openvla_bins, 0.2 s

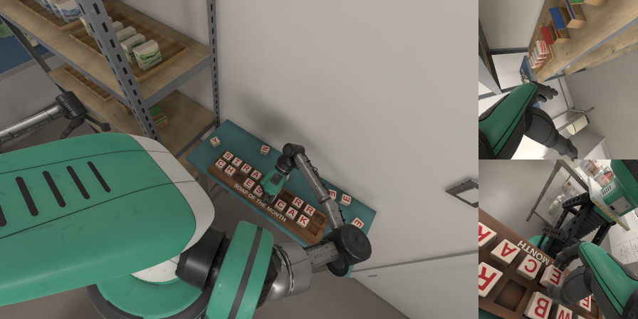R 128 147 879, -6 51 86, -60 67 -44, 31, tips 15 23 124, 23 69 125, 6 69 125, -10 43 56, -22 42 51. L -619 -120 808, -72 52 46, 3 68 -73, 96, tips 15 12 123, 21 -106 124, 4 -106 125, -13 -107 122, -28 -104 102. Base. Camera 879, 5 -52 -85

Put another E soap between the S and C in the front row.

128 129 129 128 128 128 43 128 128 128 128 128 128 128 128 128 128 128 128 128 128 128 128 128 128 128 128 128 255 128 128 128 128 128 128 128 128 128 128 128 128 128 128 128 128 128 128
